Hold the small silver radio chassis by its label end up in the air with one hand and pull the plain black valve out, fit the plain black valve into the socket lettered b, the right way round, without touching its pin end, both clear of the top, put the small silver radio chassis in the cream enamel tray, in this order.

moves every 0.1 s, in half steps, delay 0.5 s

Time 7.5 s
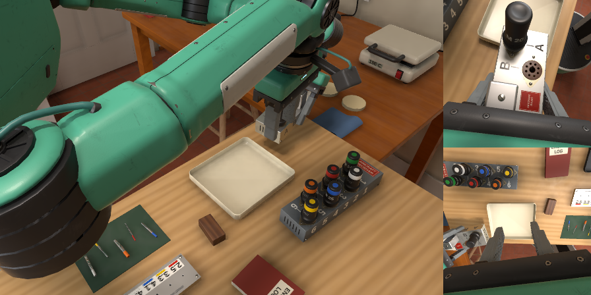C543 R521601371498600508434505425044e458556298 L535642427465585460420496560070e481602505

R490522521506548508500 L447482448504456495500
R489526519505546510500 L449482449501456496500
R490524518505544507500 L450482450498458496500
R491520514503536505500 L460486461498466496500
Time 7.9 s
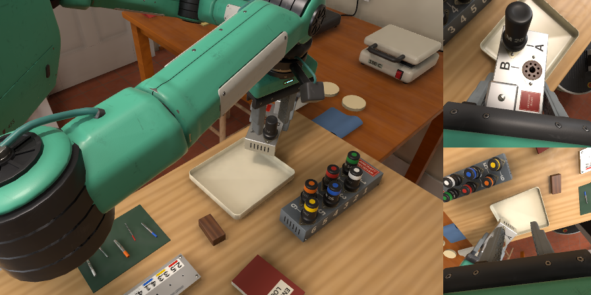C543 R518604377497599513411504454044e459558298 L524639416483589458405495530070e477604512

R492514509503526505500 L471488473498476499500
R496506505502514504500 L483492486498486499500
R499500502
hold
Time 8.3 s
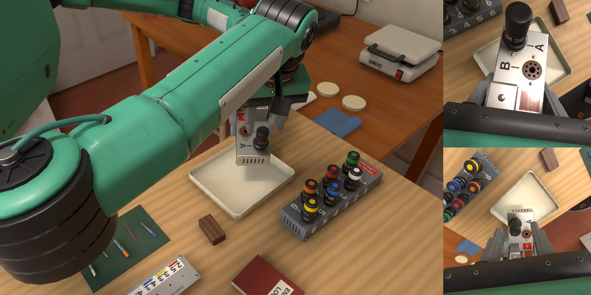C543 R516610381496598518401498489044e459559299 L513636405500590457400498496070e477605513

hold
hold
hold
R496498499
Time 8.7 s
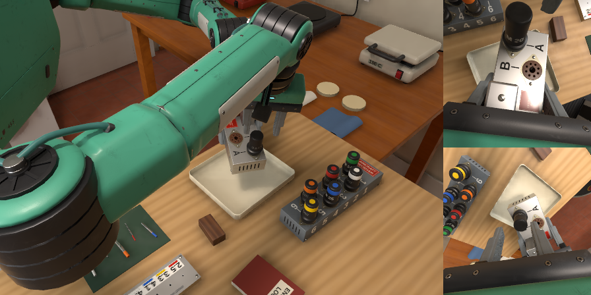C543 R515613383496598520400494506044e459561299 L508634400509590458402500480070e477606510

R496496499
R496496499
hold
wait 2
R492514506501500498500
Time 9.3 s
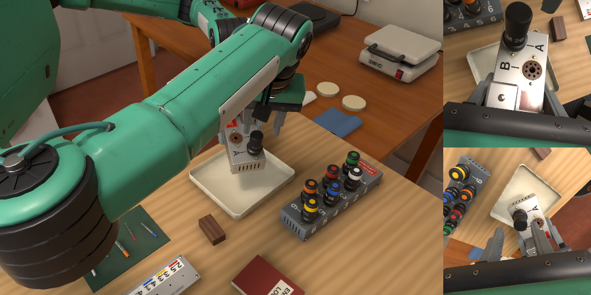C543 R515613383496598520400494506044e459561299 L508634400509590457402500480070e477606510

R487530512
R490538512
R494540510501500498492
R496534507
R498520506
